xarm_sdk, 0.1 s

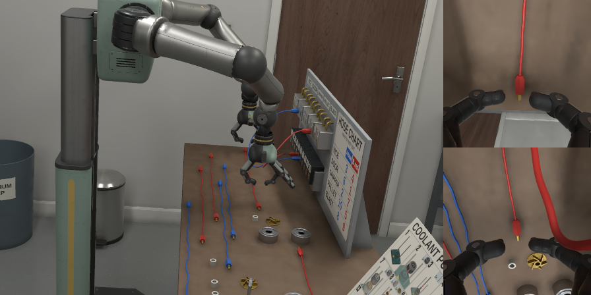R 500 -156 75, 5 -2 -100, 100 -5 5, 26, tips 0 -23 129, 23 102 129, 0 21 130, -23 102 129. L 509 340 43, 4 1 -100, -100 8 -4, 26, tips 0 23 129, 23 -102 129, 0 -21 131, -23 -102 129. Base. Camera 205 -1857 818, 9 94 -34, 99 -6 9
right.set_servo_cartesian([499.9, -156.3, 75.4, 177.3, 1.0, 87.4])
right.set_gripper_position(172)
right.move_thumb(0.0, -22.6, 128.5)
right.move_index(23.0, 102.4, 129.0)
right.move_middle(0.0, 20.6, 130.4)
right.move_ring(-23.0, 102.4, 129.3)
left.set_servo_cartesian([508.6, 340.1, 43.0, -177.6, 0.7, -94.5])
left.set_gripper_position(176)
left.move_thumb(0.0, 22.8, 128.6)
left.move_index(23.0, -102.4, 129.0)
left.move_middle(0.0, -21.0, 130.5)
left.move_ring(-23.0, -102.5, 129.3)
base.move(0.0, 0.0, 0.0)

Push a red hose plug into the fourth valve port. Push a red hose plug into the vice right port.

right.set_servo_cartesian([500.0, -166.8, 62.9, 177.4, 1.1, 87.4])
right.set_gripper_position(175)
right.move_thumb(0.0, -23.4, 128.5)
right.move_index(23.0, 101.6, 129.7)
right.move_middle(0.0, 20.8, 130.4)
right.move_ring(-23.0, 102.5, 129.3)
left.set_servo_cartesian([508.6, 340.2, 42.6, -177.6, 0.7, -94.5])
left.move_middle(0.0, -20.5, 130.4)
left.move_ring(-23.0, -101.8, 129.5)
base.move(-0.2, 0.1, 0.0)
